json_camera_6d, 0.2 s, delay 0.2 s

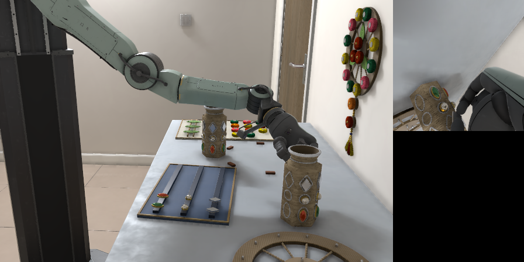R 237 84 863, -15 40 -90, 83 55 11, 3, tips 22 40 129, 24 70 131, 8 54 76, -14 51 68. Camera 431, 1 -96 -29
{"arm": {"position": [0.237, 0.084, 0.863], "rotation": [-0.545, 0.730, 0.412, 0.826, 0.553, 0.112], "gripper": 0.003, "thumb": [0.022, 0.040, 0.129], "index": [0.024, 0.070, 0.131], "middle": [0.008, 0.054, 0.076], "ring": [-0.014, 0.051, 0.068]}}

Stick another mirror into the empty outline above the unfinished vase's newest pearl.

{"arm": {"position": [0.237, 0.086, 0.858], "rotation": [-0.543, 0.731, 0.414, 0.827, 0.551, 0.111], "gripper": 0.000, "thumb": [0.023, 0.047, 0.126], "index": [0.025, 0.064, 0.128], "middle": [0.008, 0.054, 0.076], "ring": [-0.014, 0.050, 0.068]}}
